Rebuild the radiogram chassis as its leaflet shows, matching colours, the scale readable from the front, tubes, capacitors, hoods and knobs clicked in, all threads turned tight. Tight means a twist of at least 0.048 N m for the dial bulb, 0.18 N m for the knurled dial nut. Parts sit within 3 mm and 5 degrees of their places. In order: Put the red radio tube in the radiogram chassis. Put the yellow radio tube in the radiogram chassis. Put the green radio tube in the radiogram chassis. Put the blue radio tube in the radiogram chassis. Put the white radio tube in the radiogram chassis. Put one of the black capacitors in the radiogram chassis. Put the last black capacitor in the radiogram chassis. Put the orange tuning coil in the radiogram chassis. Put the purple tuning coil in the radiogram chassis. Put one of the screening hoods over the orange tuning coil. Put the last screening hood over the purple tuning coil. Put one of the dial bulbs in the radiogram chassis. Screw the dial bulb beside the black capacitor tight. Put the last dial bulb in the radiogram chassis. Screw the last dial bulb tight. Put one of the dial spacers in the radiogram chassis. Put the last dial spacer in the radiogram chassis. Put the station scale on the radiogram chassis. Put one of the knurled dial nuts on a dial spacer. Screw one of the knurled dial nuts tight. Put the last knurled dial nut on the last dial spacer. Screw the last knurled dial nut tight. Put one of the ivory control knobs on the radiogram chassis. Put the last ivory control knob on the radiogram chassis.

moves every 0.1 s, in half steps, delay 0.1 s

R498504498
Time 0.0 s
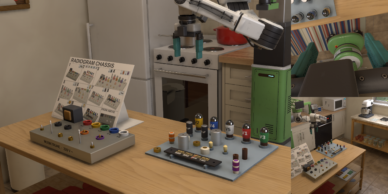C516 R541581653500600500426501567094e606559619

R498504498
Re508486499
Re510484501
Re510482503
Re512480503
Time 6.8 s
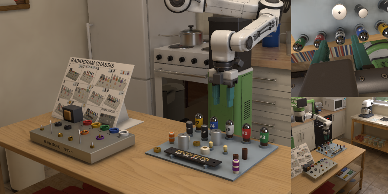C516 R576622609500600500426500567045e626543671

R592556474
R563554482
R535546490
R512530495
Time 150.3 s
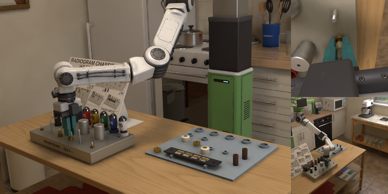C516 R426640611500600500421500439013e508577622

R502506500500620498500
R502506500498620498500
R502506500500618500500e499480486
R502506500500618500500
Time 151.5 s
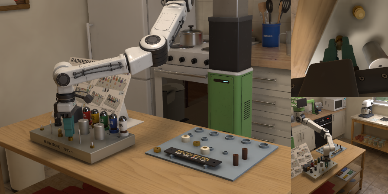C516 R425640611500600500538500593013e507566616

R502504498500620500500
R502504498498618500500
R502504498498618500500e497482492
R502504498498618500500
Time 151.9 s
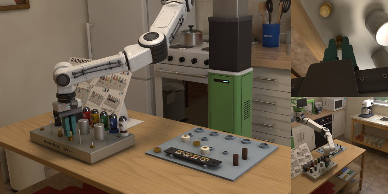C516 R426640611500600501594500533013e506563614

R502504498498618500500
R502504498498618500500
R502504498498618500500e496482494
R502504498498618500500
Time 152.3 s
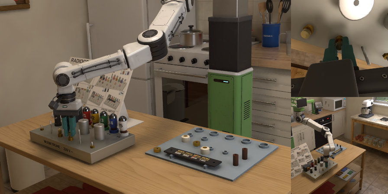C516 R426640611500600500588500452013e506560614

R502504498498610500511
R502504498498572500500
R500504498500530500500
hold
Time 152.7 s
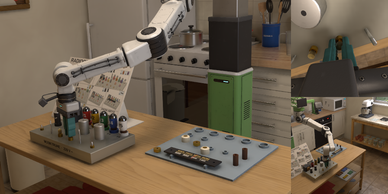C516 R426640610500600500552500415021e505559613

R500502500
hold
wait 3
R500500500500454500500e498492496
R500500500500408500500
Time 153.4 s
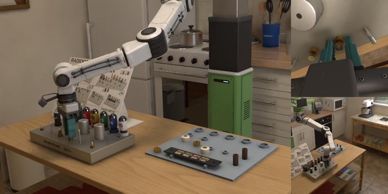C516 R426640610500600500554500416024e505559613

R500502500500384500500
R500504502500382500500
R500502500500382500500e502508502
R500500500500384500500
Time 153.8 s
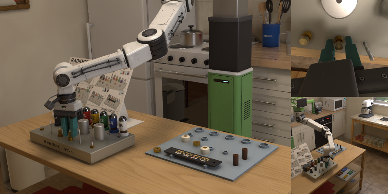C516 R426640611500600500598500481024e506561614

R500502500500384500500
R500502502500382500500e502510504
R500502500500382500500
R500502500502382500500
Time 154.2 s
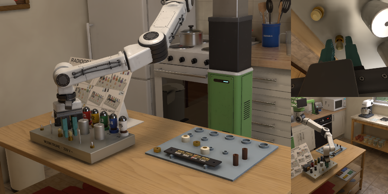C516 R426640610500600500573500568024e506564615

R500502500502382500500e502510504
R500500500500384500500
R500502500500384500500
R500502502500382500500
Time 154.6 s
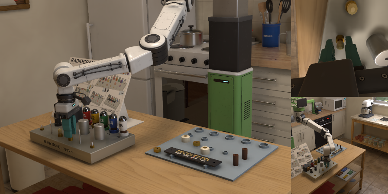C516 R426640610500600500509500600024e507567616

R500502500500382500500e502512506
R500502500500382500500
R500502500500382500500
R500502502500384500500e501514508
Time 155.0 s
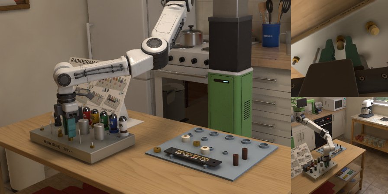C516 R426640610500600500432500573024e508571618

R500502500500384500500
R500502500500382500500
R500502500500382500500e501516510
R500500500500382500487
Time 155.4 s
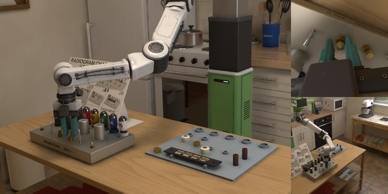C516 R426640611500600500401500488024e508575620

R500500500500384500500
R500502502500390500500e501518510
R500502500500430500500
R500502500500480500500
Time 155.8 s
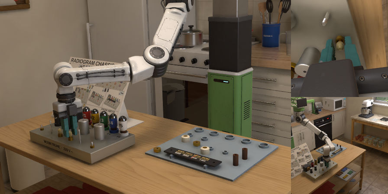C516 R426640610500600500433500426013e508578623

R500502500500542500500
R500502500500588500500
R500502500500612500500e501474484
R502502500500618500500
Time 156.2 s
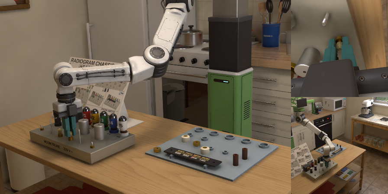C516 R426640610500600500406500467013e508576621

R502502500500618500500
R502502500500618500500e499478486
R502502500500616498500
R502502500500616498500
